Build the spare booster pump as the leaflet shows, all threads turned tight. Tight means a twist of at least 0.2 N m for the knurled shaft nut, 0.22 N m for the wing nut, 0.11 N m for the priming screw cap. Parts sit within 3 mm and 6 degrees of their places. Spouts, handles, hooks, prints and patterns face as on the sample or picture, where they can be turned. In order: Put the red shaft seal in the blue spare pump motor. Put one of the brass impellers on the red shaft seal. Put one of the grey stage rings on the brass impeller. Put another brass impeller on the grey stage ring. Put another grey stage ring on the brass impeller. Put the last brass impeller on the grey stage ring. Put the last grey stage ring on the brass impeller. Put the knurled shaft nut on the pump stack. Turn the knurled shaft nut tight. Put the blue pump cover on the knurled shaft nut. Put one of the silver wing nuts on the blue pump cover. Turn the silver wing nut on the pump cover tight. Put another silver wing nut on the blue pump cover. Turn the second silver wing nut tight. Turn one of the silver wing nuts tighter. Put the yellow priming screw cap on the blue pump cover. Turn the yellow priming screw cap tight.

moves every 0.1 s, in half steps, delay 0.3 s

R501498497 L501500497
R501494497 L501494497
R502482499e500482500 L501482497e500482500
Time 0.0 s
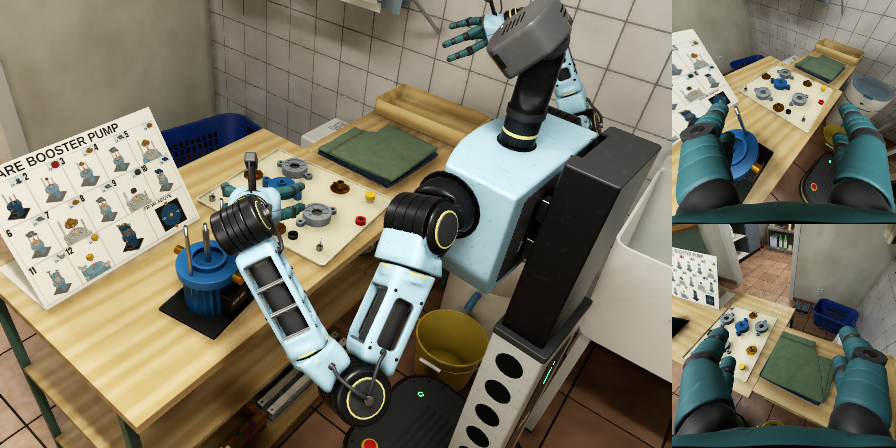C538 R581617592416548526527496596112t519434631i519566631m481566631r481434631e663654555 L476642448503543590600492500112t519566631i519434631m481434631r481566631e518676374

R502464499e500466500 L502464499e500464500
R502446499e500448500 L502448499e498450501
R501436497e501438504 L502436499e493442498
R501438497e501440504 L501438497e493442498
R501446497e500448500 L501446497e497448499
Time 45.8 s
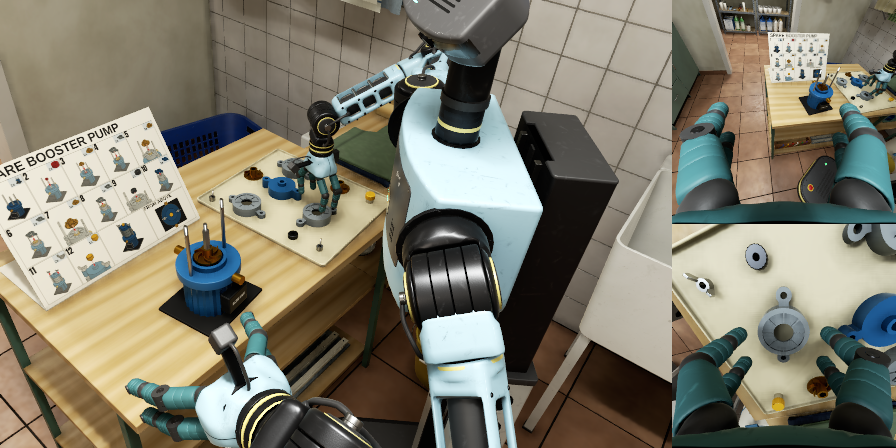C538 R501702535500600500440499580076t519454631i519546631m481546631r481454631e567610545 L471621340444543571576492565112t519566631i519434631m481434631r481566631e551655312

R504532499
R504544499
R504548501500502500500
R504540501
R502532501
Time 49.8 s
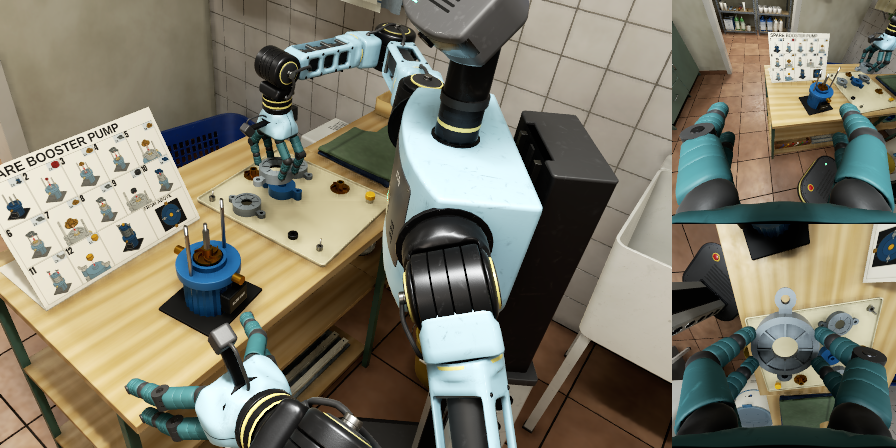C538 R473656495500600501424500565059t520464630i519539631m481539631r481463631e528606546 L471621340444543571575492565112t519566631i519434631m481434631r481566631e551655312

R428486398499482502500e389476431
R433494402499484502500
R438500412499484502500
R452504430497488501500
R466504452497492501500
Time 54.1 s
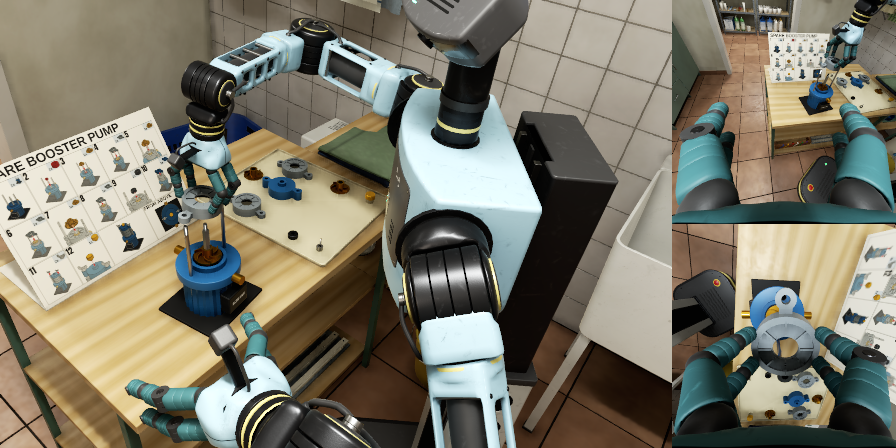C538 R447651458489599499411490545059t520465630i519539631m481540631r481464630e492601524 L471621340444543571576492565112t519566631i519434631m481434631r481566631e551655312

R504518501
R504518501
R504520501
hold
R502512505t499523493i500460484
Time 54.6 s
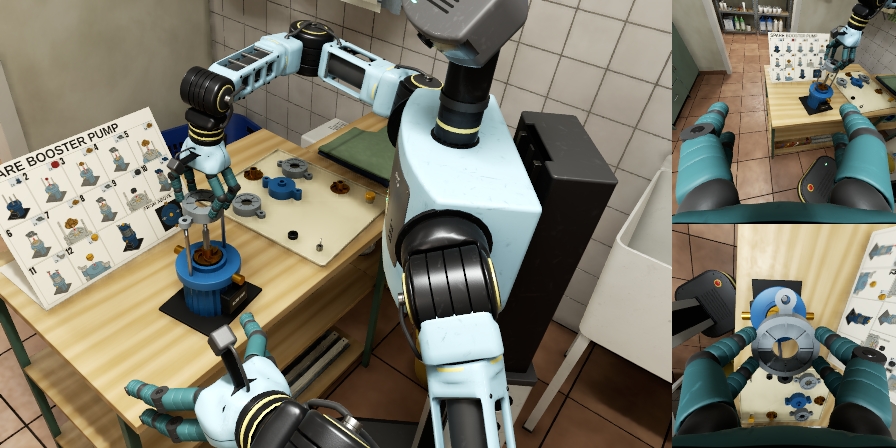C538 R447654457490599500411491545059t520465630i519540631m481540631r481464630e492602523 L471621340444543571576492565112t519566631i519434631m481434631r481566631e551655312

hold
hold
R502498505
R502486505
R504476506
R504470506
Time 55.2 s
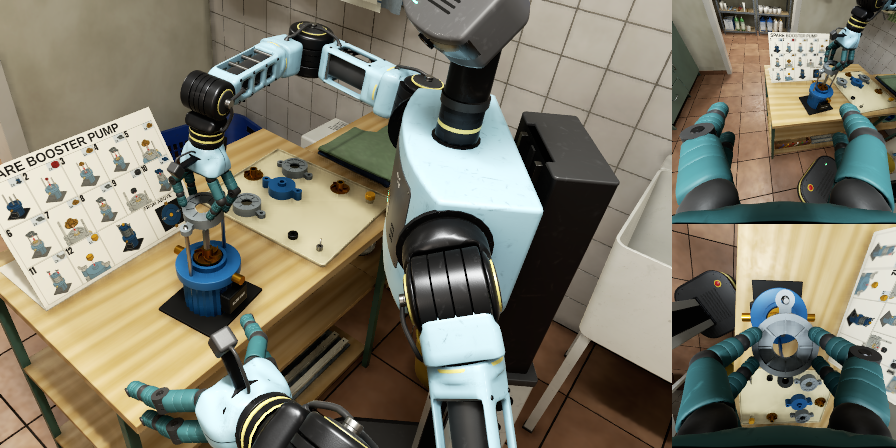C538 R447655457490599499411491546047t519470630i519533631m481539631r481464630e492603523 L471621340444543571576492565112t519566631i519434631m481434631r481566631e551655312

R505476504
hold
hold
hold
hold
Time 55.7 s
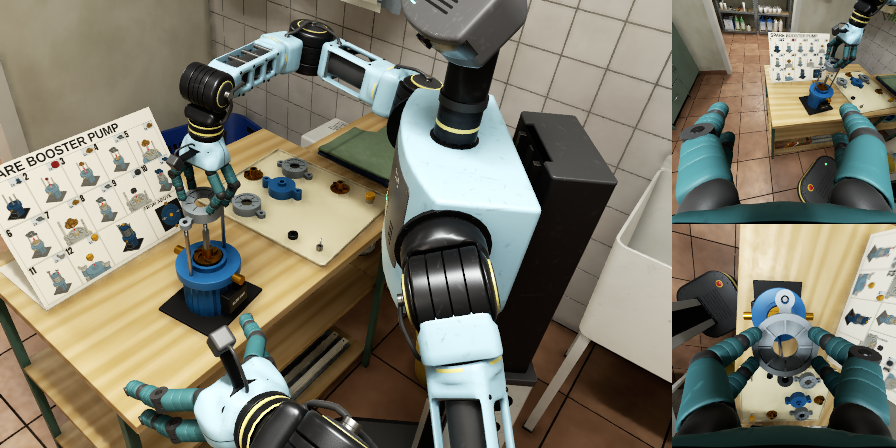C538 R447651457490599499411491545047t519470630i519533631m481539631r481464630e492601524 L471621340444543571576492565112t519566631i519434631m481434631r481566631e551655312

hold
hold
hold
hold
R502502505487502500500
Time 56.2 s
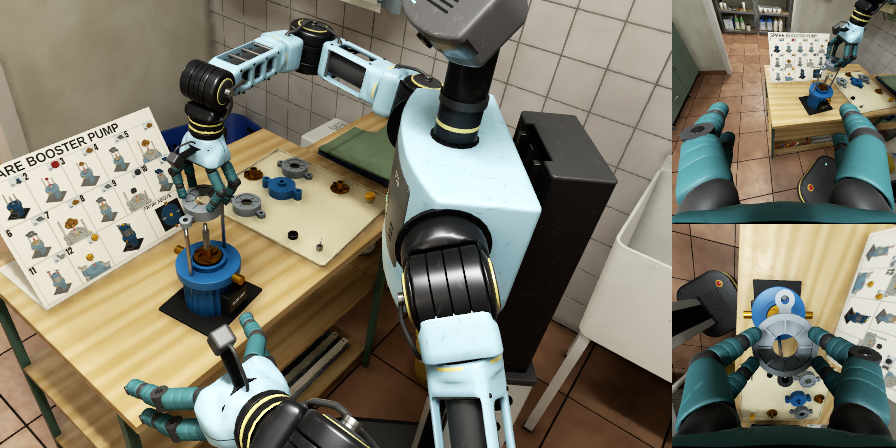C538 R447650457490599499411491546047t519470630i519533631m481539631r481464630e492601524 L471621340444543571576492565112t519566631i519434631m481434631r481566631e551655312

R504506506476504502500
R504512508474504501500
R504516508482504502500
R503518503491502501500
R502516501
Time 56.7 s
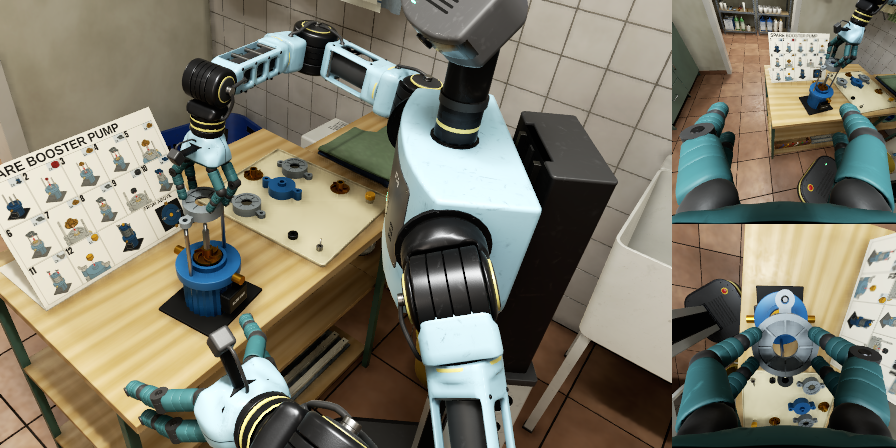C538 R447652458489599489412496548047t519470630i519533631m481539631r481464630e496604528 L471621340444543571576492565112t519566631i519434631m481434631r481566631e551655312

R502510501498500499500
hold
hold
hold
R504518501
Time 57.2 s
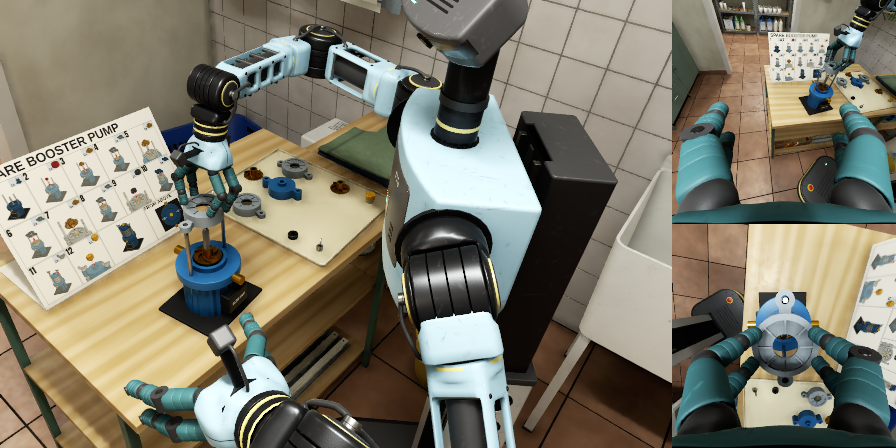C538 R447655458489598485413498549047t519470630i519533631m481539631r481464630e497606529 L471621340444543571576492565112t519566631i519434631m481434631r481566631e551655312

R502540501e500506500
R502556501e498514499
R502560501
R504562501
R503562503
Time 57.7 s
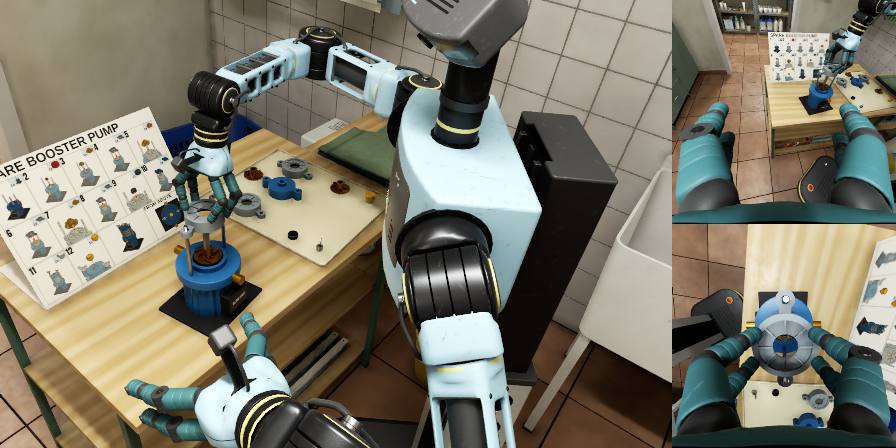C538 R447661458489598485413498549047t519470630i519533631m481539631r481464630e497607529 L471621340444543571576492565112t519566631i519434631m481434631r481566631e551655312

R503562503
R502560501
R502550501
R504538501
R504526501
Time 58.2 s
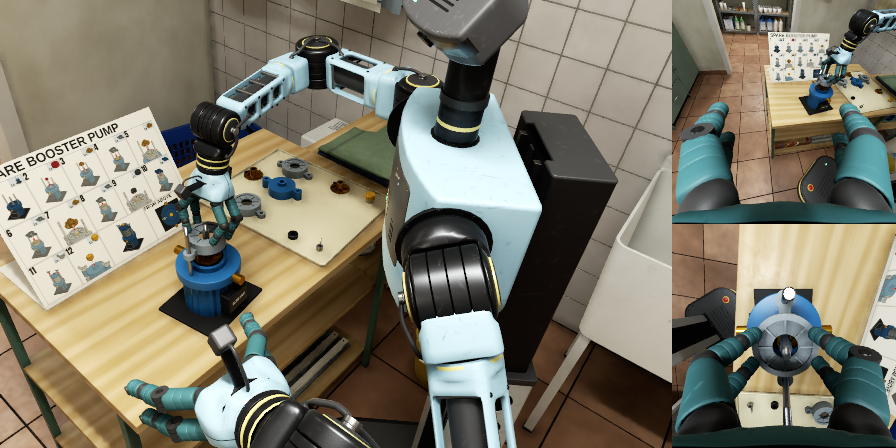C538 R447675458489598485413498549047t519470630i519533631m481539631r481464630e497612529 L471621340444543571576492565112t519566631i519434631m481434631r481566631e551655312

R504520501
R502512501
hold
hold
hold
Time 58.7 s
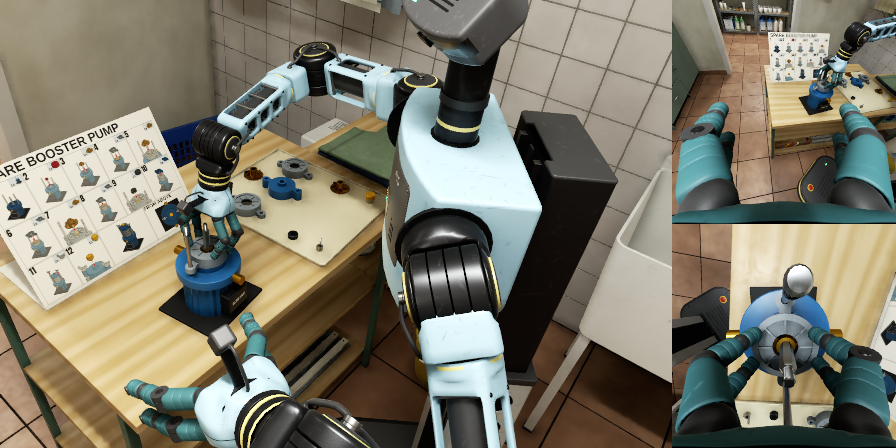C538 R447681458489598484413498549047t519470630i519533631m481539631r481464630e497615529 L471621340444543571576492565112t519566631i519434631m481434631r481566631e551655312

Rt500512497i500479495m500474495r500524495
Rt500501500i500501500m500501500r500501500
Rt500498500i500502500m500502500r500498500
Rt500495500i500504500m500504500r500496500
Rt500485501i500512500m500509500r500490500
Rt499477501i500520500m500515500r500485500
Rt499479500i500521499m500508500r500490500
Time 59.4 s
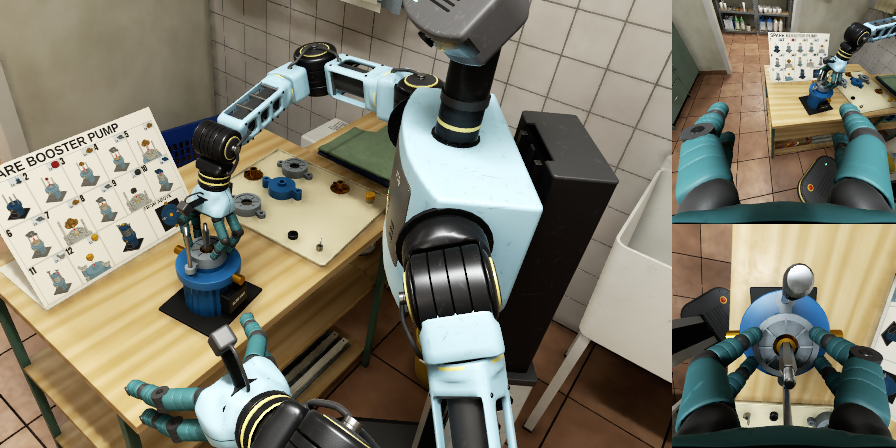C538 R447681458489598484413498549050t519468629i519535631m481543631r481460630e497615529 L471621340444543571576492565112t519566631i519434631m481434631r481566631e551655312

Rt499492500i500512499m500501500r500496500
Rt500501500i500501500m500497500
Rt500503501i500497501
Rt500502501i500496501
hold
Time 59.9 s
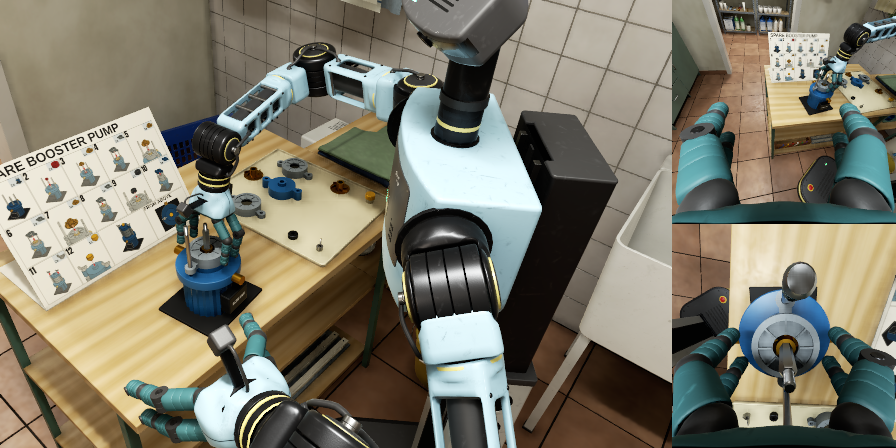C538 R447682458489598485413498549090t518448630i519554630m481552631r481450631e497615528 L471621340444543571576492565112t519566631i519434631m481434631r481566631e551655312

hold
R502470501t500506500i500494500m500494500r500507500
R504436501t500511500i500488500m500488500r500513500
R504400501t500511500i500488500m500488500r500513500
R503380503t500511500i500489500m500488500r500513500
R502374511500504500500t500512500i500488500m500488500r500512500e505450504
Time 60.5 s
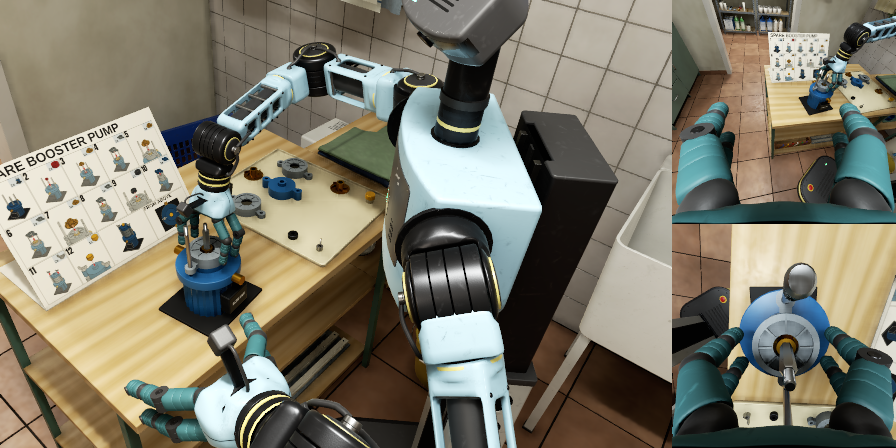C538 R447679458489598485413498549079t518453631i519548631m481548631r481453631e497613529 L471621340444543571576492565112t519566631i519434631m481434631r481566631e551655312

R503380527497510501500t500512500i500488500m500488500r500512500e518454515
R505412563495526502500t500512500i500488500m500488500r500511500e545466535
R507448602494542504500t500504499i500494499m500494499r500505499
R508482628492552504500t500513496i500480494m500480494r500520494
R510500635492556506500t500504499i500495499m500495499r500504499
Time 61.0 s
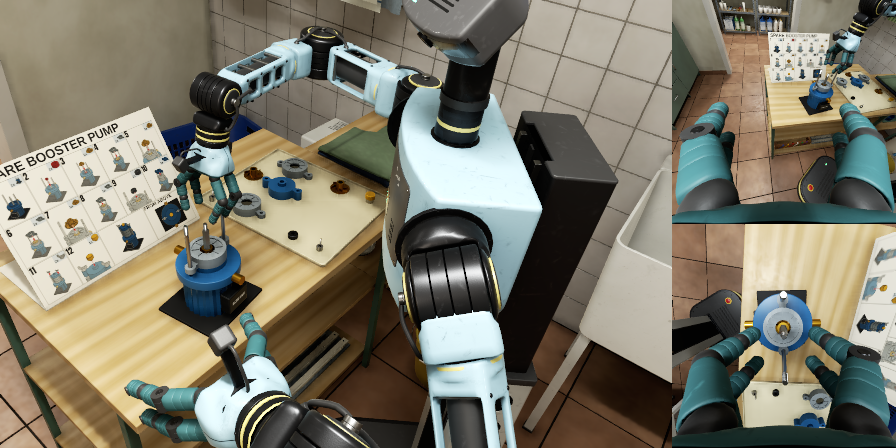C538 R448654461487598484415497552042t518472631i519530631m481530631r481472631e501604533 L471621340444543571576492565112t519566631i519434631m481434631r481566631e551655312

R510514635494556506500t500512497i500484495m500484495r500515495
R509520632495556509500t500496502i500505503m500506503r500494503
R507528630495556507500r500493503
R507534630497556509500
R508542628497554509500i500504501m500504501
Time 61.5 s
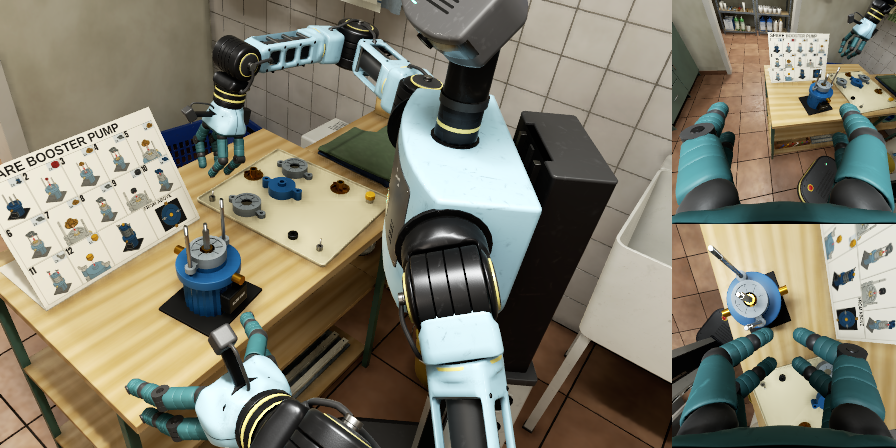C538 R449651488477596485442498581012t518485629i519514628m481513628r481487628e523607545 L471621340444543571576492565112t519566631i519434631m481434631r481566631e551655312

R509546626499554510500
R509548624499552508500
R507552623499552508500
R508554622501552509500
R507558619500552511500
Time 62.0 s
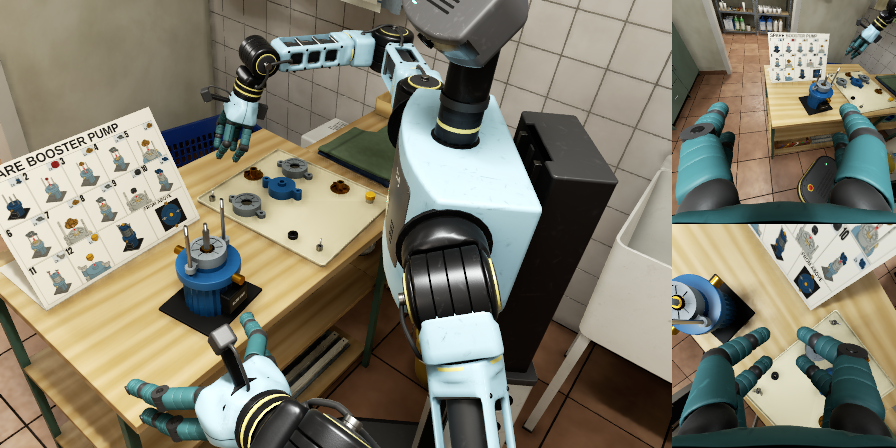C538 R450660517466594494480499598027t518478631i519522631m481522631r481478631e541609548 L471621340444543571576492565112t519566631i519434631m481434631r481566631e551655312

R508560617502552511500
R508562617503550510500
R508562617503550510500
R506562616503550510500
R506562616505550510500
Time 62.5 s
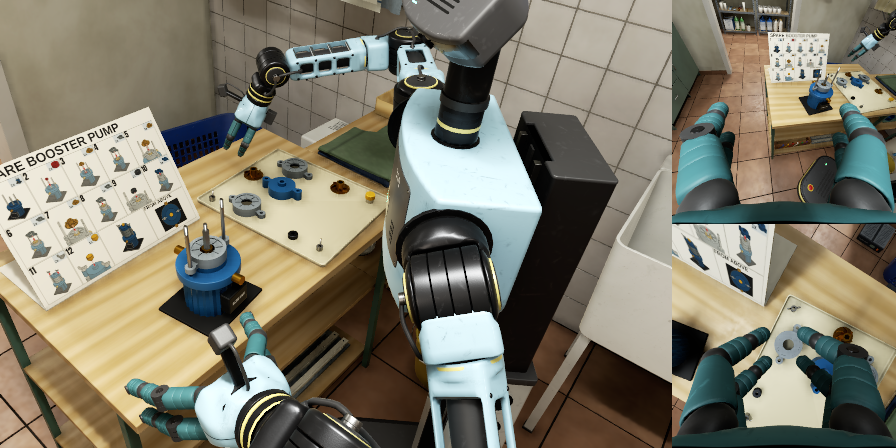C538 R451672544460591508520500598027t518478631i519522631m481522631r481478631e548609548 L471621340444543571576492565112t519566631i519434631m481434631r481566631e551655312

R505564612506550508500
R505568606506546506500
R504572592506542506500
R502566566504530506500
R501554539505518504500
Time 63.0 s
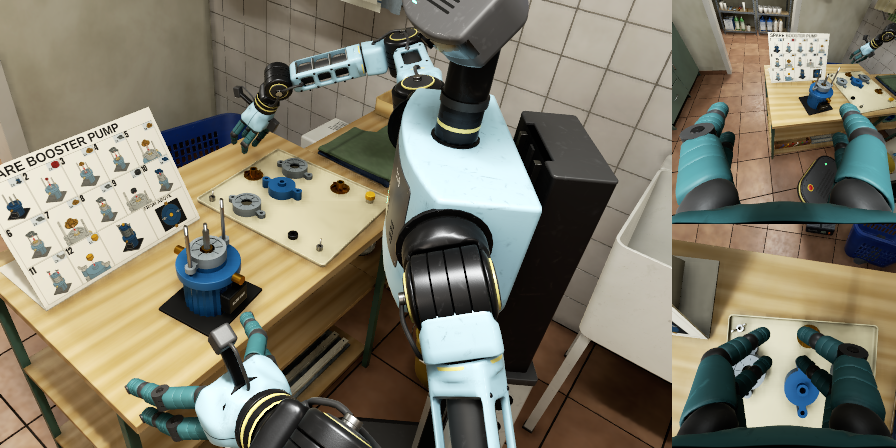C538 R452687571461588526555500583028t518478631i519522631m481522631r481478631e543611548 L471621340444543571576492565112t519566631i519434631m481434631r481566631e551655312

R501532515
hold
hold
hold
R501500498
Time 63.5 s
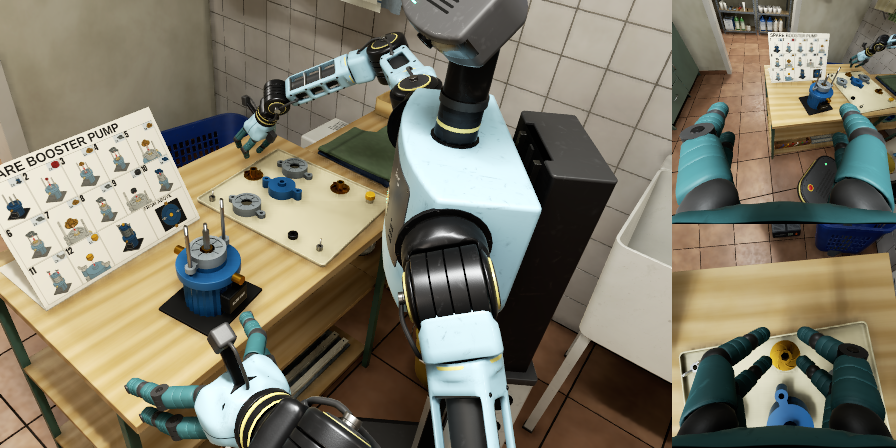C538 R452699583464586535569500572028t518478631i519522631m481522631r481478631e537614548 L471621340444543571576492565112t519566631i519434631m481434631r481566631e551655312

hold
hold
hold
hold
R501498496
hold
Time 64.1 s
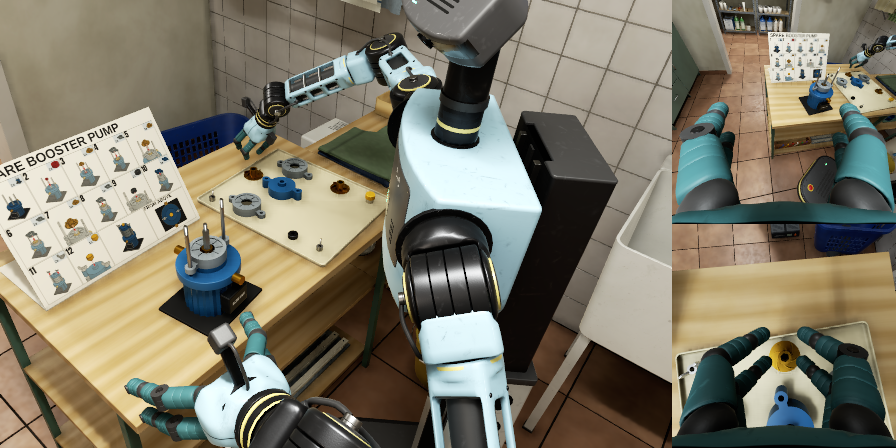C538 R452699583464586535569500572028t518478631i519522631m481522631r481478631e537614548 L471621340444543571576492565112t519566631i519434631m481434631r481566631e551655312

hold
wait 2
R503520497500486500500
R503542497500474500500
R503554499500474500500
R503550499500484500500
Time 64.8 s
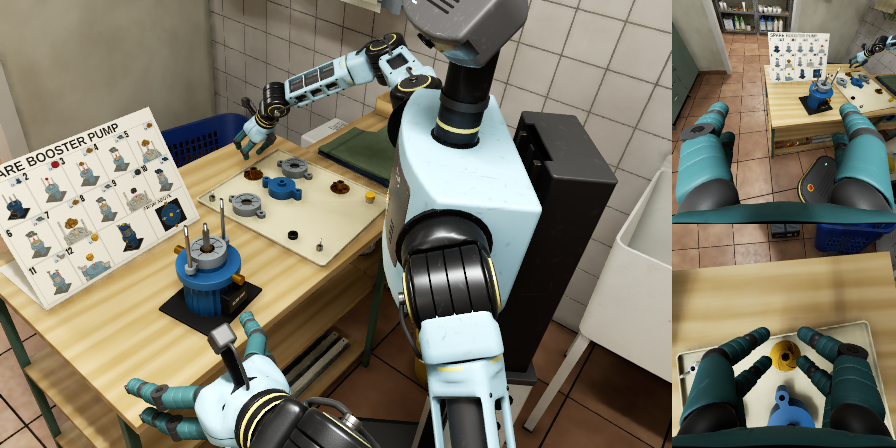C538 R452699582463586535569500573028t518478631i519522631m481522631r481478631e537614548 L471621340444543571576492565112t519566631i519434631m481434631r481566631e551655312

R503542499499492502500
R503530499
R503518499
R503506499500500500500
hold
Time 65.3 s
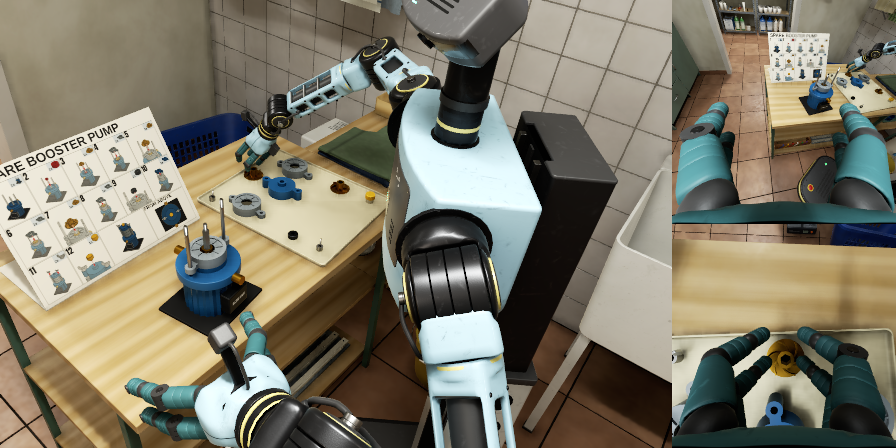C538 R452710582459586529558500582028t518478631i519522631m481522631r481478631e533617547 L471621340444543571576492565112t519566631i519434631m481434631r481566631e551655312

hold
hold
Rt500505500i500494500m500495500r500505500
R502500501
Rt500505500i500494500m500495500r500505500
Rt500505500i500494500m500495500r500505500
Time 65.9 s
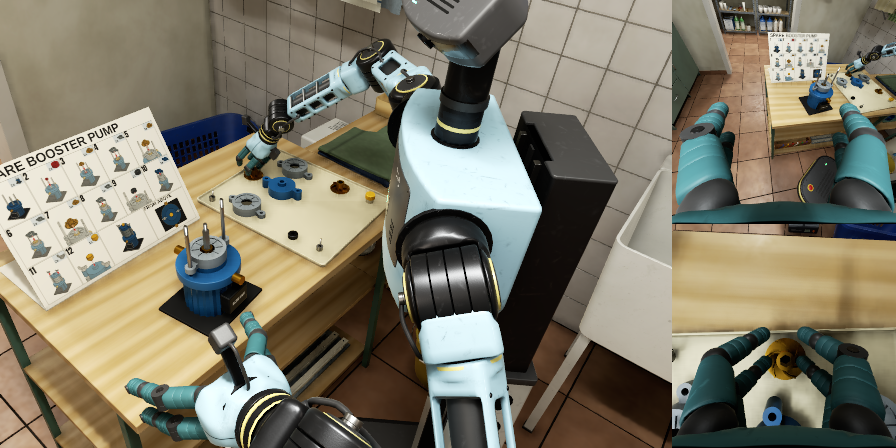C538 R452711582459586529558500582023t518481631i519519631m481520631r481480631e533618547 L471621340444543571576492565112t519566631i519434631m481434631r481566631e551655312

R501500498t500505500i500494500m500499500r500505500
Rt500505500i500494500r500501500
Rt500505500i500494500r500500499
Rt500505500i500494500r500499500
Rt500505500i500494500
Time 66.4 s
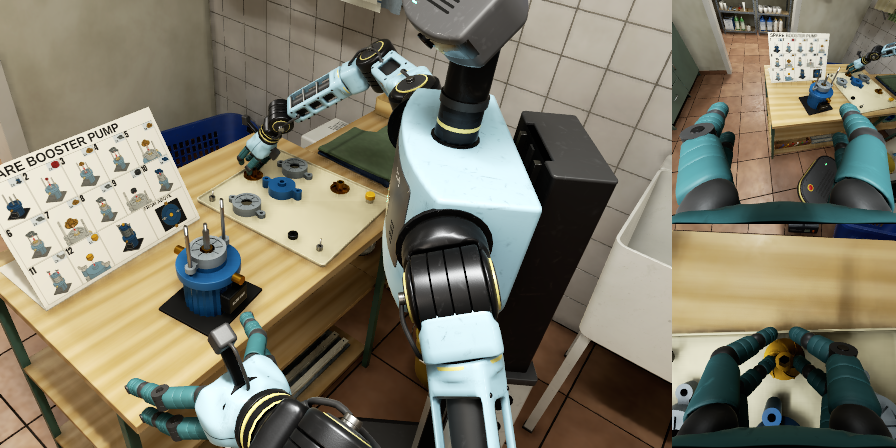C538 R452712582459586529558500582008t518488631i519511631m481518632r481484632e533618547 L471621340444543571576492565112t519566631i519434631m481434631r481566631e551655312

Rt500505500
Rt500506497i500490495m500489496r500511496
Rt500508495i500486492m500484494r500516494
Rt500501498i500496497m500495498r500505498
Rt500501499
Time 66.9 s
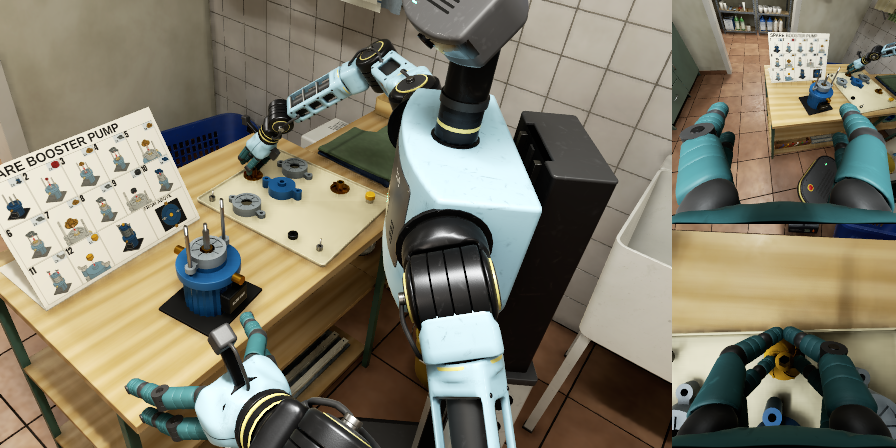C538 R452712582459586529558500582000t518493631i519506632m481517631r481484631e533618547 L471621340444543571576492565112t519566631i519434631m481434631r481566631e551655312

Rt500501499
R503494499i500497498
R503472499
R501444496
R502412477
R503394455i500497499
R503388431500498500500
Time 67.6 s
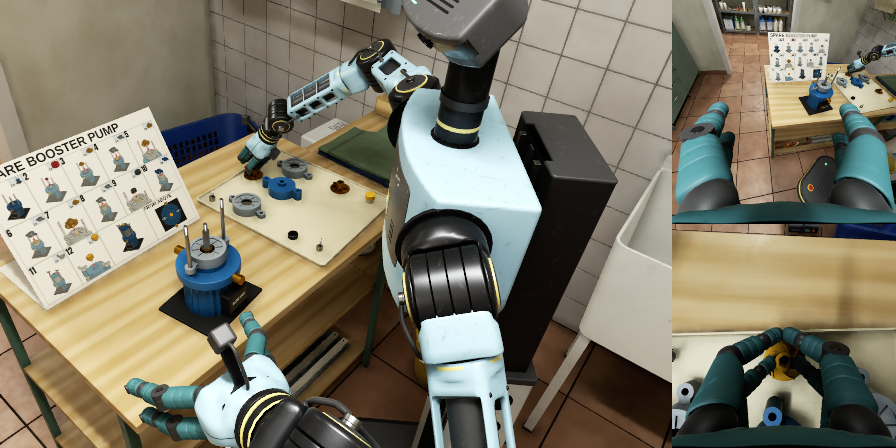C538 R452709582459586529558500582000t518492630i519506630m481517631r481484631e535616547 L471621340444543571576492565112t519566631i519434631m481434631r481566631e551655312

R501392418
R503396408500498500500
R502400403500498500500
R504406399500496500500
R503410395
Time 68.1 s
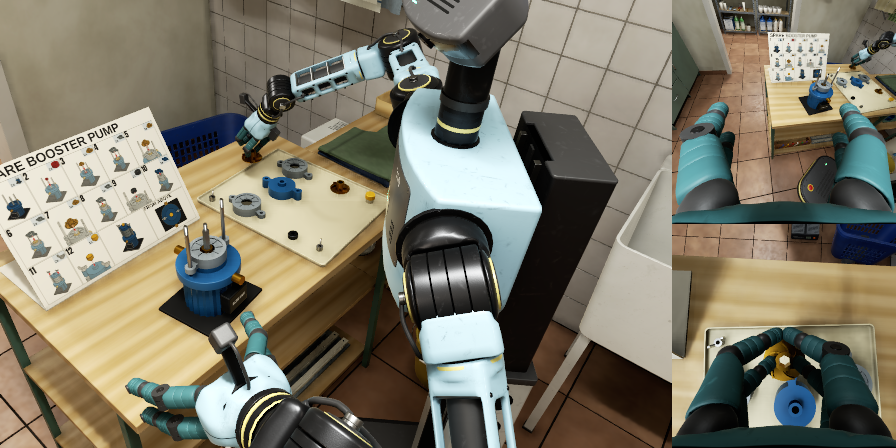C538 R452687570459586529557500582000t518492630i519506630m481517631r481484631e546610548 L471621340444543571576492565112t519566631i519434631m481434631r481566631e551655312

R503418389498496499500
R503424382t500502500i500496499
R503432378498496499500
R502438374
R503448372500496500500i500496498
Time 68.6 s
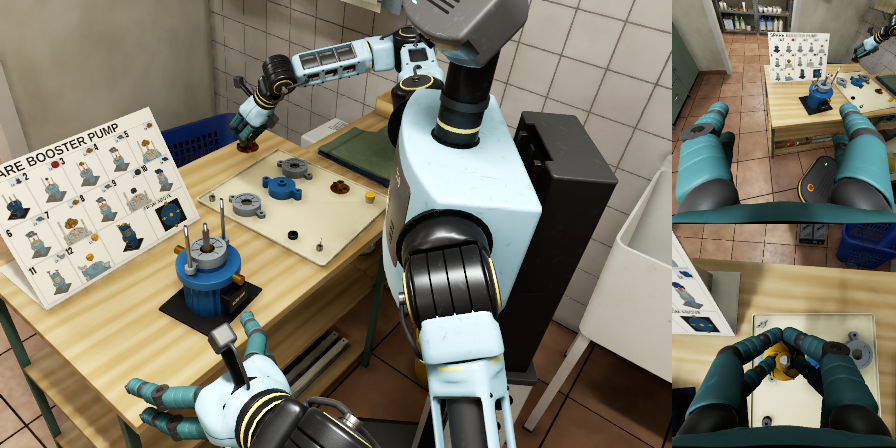C538 R453667547458586528555500583000t518492630i519506630m481517631r481484631e549608548 L471621340444543571576492565112t519566631i519434631m481434631r481566631e551655312

R503454370
R502460367498496499500
R503466365498496499500e401504486 Le500500500
R504474362
R503478363500496500500
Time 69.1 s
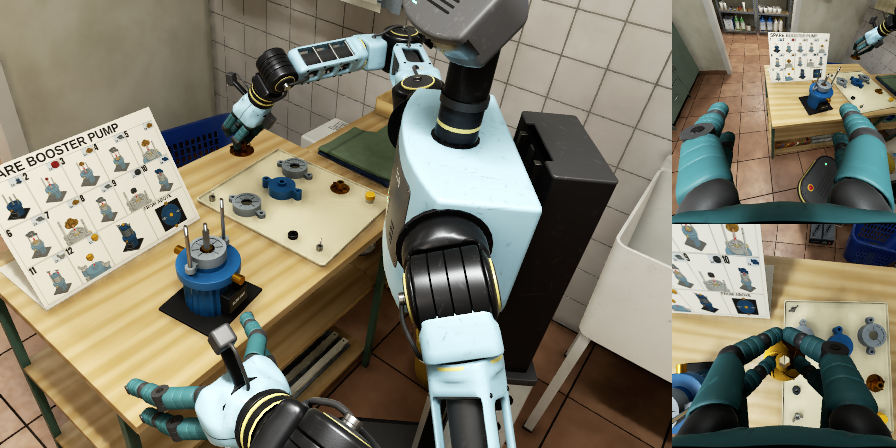C538 R453655519457586528553500585000t518492631i519505631m481517631r481484631e537609548 L471621340444543571576492565112t519566631i519434631m481434631r481566631e551655312

R504484362
R503490363500496500500m500495499
R506494362498496499500
R505498364498496499500e384488415
R506502369498496499500i500497498e398464405
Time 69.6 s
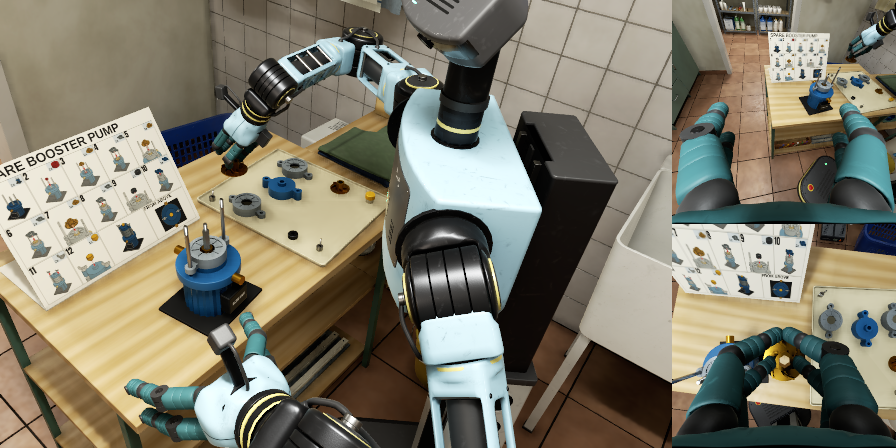C538 R453650486456586526551499586000t518492631i519505631m481517631r481484631e511610539 L471621340444543571575492565112t519566631i519434631m481434631r481566631e551655312

R504504379500496500500e414444406
R505504406e441446422
R505502438e463464442
R502500469
Ri500496499
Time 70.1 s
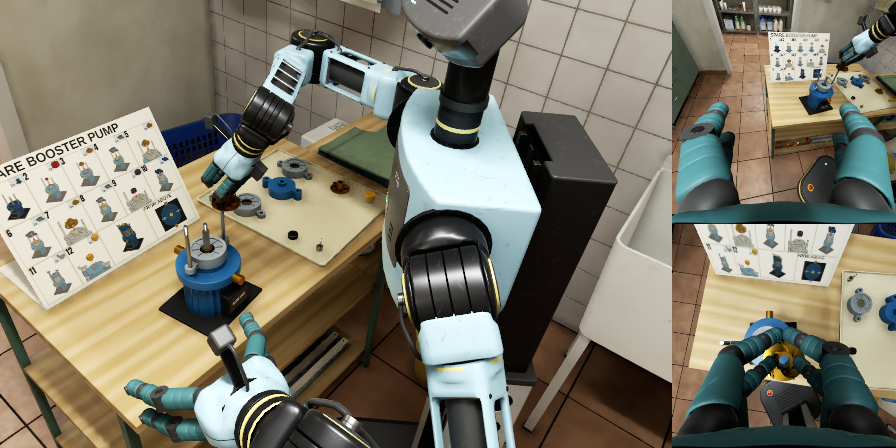C538 R454650458456586526549499587000t518492631i519506630m481517631r481484631e489603519 L471621340444543571575492565112t519566631i519434631m481434631r481566631e551655312

hold
hold
hold
hold
hold
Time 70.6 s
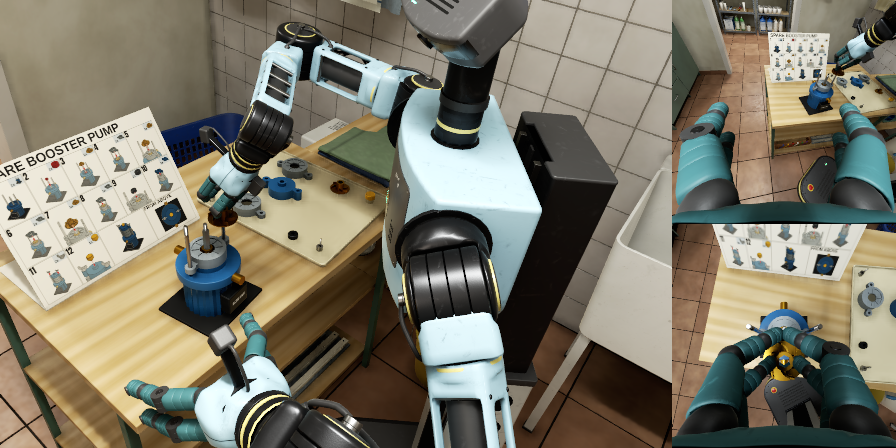C538 R454651454456586525549500587000t518493631i519506631m481517631r481484631e487601516 L471621340444543571576492565112t519566631i519434631m481434631r481566631e551655312

hold
R504500506
hold
hold
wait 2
R486508510500502500500
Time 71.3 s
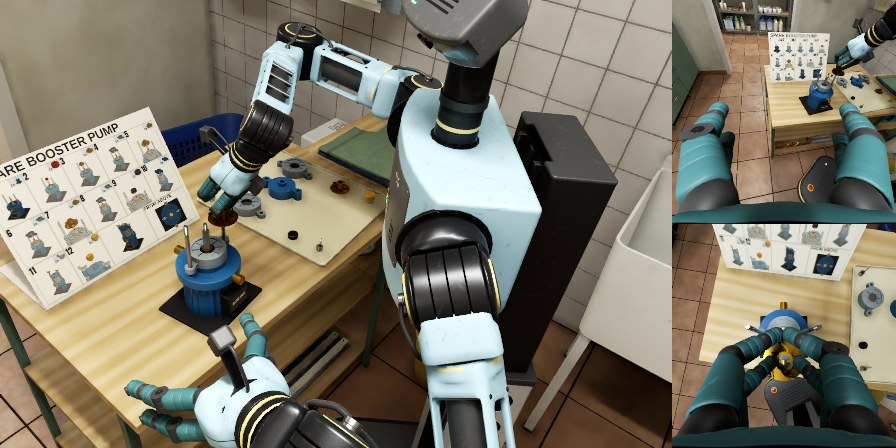C538 R454651454456586525549500587000t518492631i519506631m481517631r481484631e487601516 L471621340444543571576492565112t519566631i519434631m481434631r481566631e551655312

R467518520502504501500
R457528527501506503500
R457532527501506503500
R467536522501506503500
R478538515
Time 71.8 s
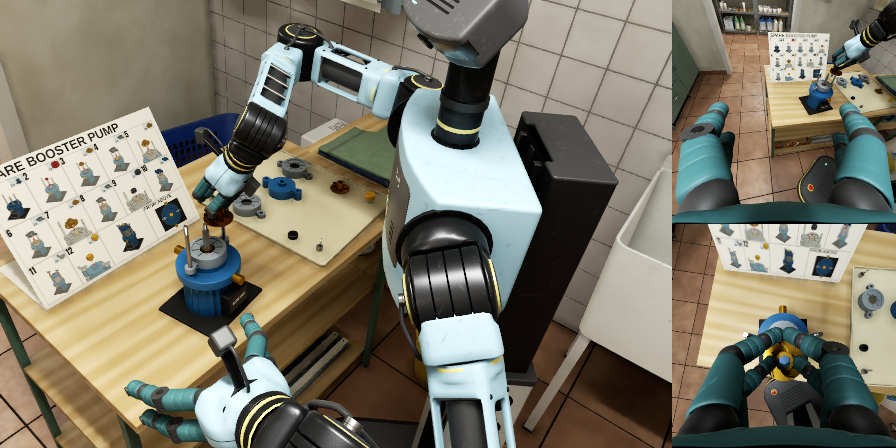C538 R449654456456586526550499586000t518492631i519506631m481517631r481484631e487603517 L471621340444543571576492565112t519566631i519434631m481434631r481566631e551655312

R490536509
R499530504
R501526503
R504520501
R502512501
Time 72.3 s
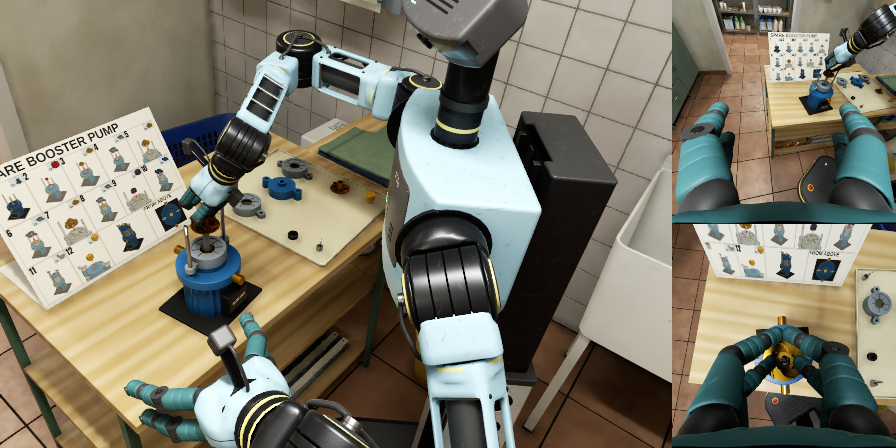C538 R444662459456586528553499585000t518492631i519506631m481517631r481484631e487606518 L471621340444543571576492565112t519566631i519434631m481434631r481566631e551655312

R502504501500500500500
hold
hold
R504518501
R504534501
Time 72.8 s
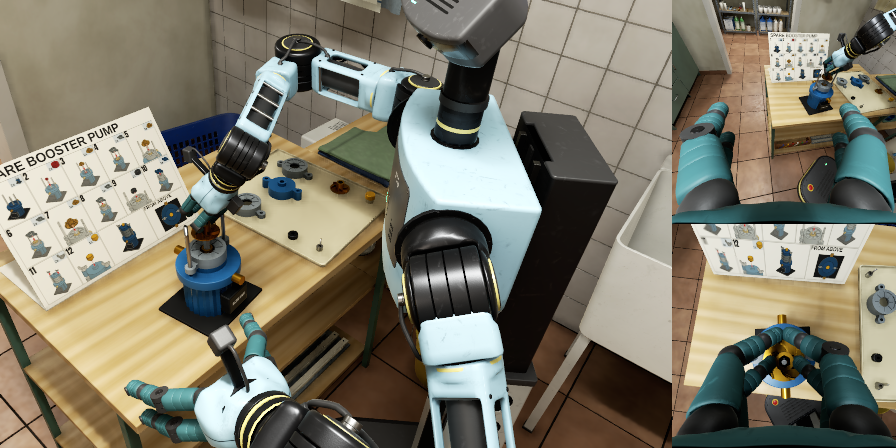C538 R444665459456585528553499585000t518492631i519506631m481517631r481484631e487608517 L471621340444543571576492565112t519566631i519434631m481434631r481566631e551655312

R503544503
R501540503
R501532503
R504524501
hold
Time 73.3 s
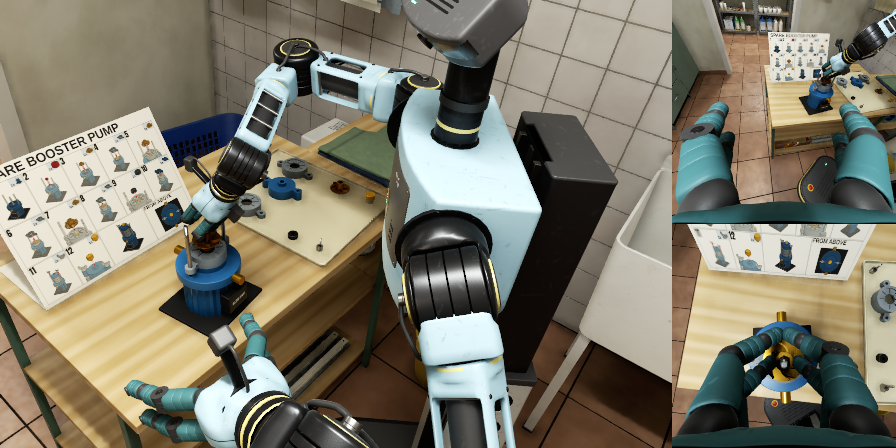C538 R444672459457585528553499585000t518492631i519506631m481516631r481484631e487611517 L471621340444543571576492565112t519566631i519434631m481434631r481566631e551655312

hold
R501502503
R501502503
hold
Rm500509500r500491500
hold
Rm500509499r500491499
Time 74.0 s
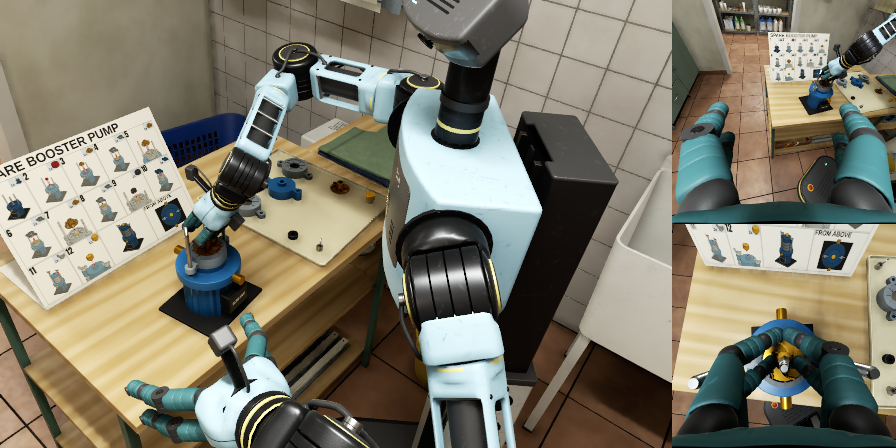C538 R444674459456585528553499585000t518492631i519506631m481516631r481484631e487612517 L471621340444543571576492565112t519566631i519434631m481434631r481566631e551655312

Rm500509499r500490499
Rm500510499r500489500
Rm500508500r500487501
Rm500501501r500492502
Rm500497501r500502501
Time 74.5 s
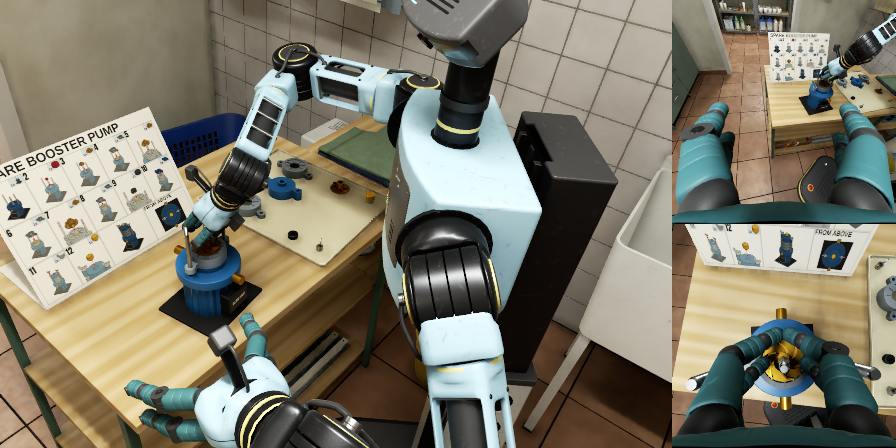C538 R444675459456586528553499585000t518492631i519506631m481529630r481473629e487612517 L471621340444543571576492565112t519566631i519434631m481434631r481566631e551655312

Rm500495500r500507500
Rm500497500r500507500
hold
hold
R502470501t500489500i500511500m500493500r500507500
